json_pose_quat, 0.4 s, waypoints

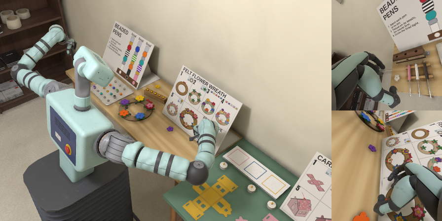R 525 -232 65, 2 3 -100, 46 89 4, 25, tips 13 13 91, 14 65 92, 5 37 62. L 342 649 225, 0 0 -100, -80 -60 0, 31, tips 13 -10 91, 13 -69 92, 5 -36 63. Base. Camera -312 -992 1253, 48 57 -66, 77 -64 0
{"right": {"position": [0.525, -0.232, 0.065], "rotation": [0.004, 0.237, 0.971, 0.019], "gripper": 0.025, "thumb": [0.013, 0.013, 0.091], "index": [0.014, 0.065, 0.092], "middle": [0.005, 0.037, 0.062]}, "left": {"position": [0.342, 0.649, 0.225], "rotation": [0.000, 0.895, -0.447, 0.002], "gripper": 0.031, "thumb": [0.013, -0.010, 0.091], "index": [0.013, -0.069, 0.092], "middle": [0.005, -0.036, 0.063]}, "base": [0.000, 0.000, 0.000]}

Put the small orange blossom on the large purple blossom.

{"right": {"position": [0.523, -0.288, 0.027], "rotation": [0.006, 0.209, 0.978, 0.016], "thumb": [0.013, 0.014, 0.091], "middle": [0.005, 0.037, 0.061]}, "left": {"gripper": 0.030, "middle": [0.005, -0.036, 0.061]}}
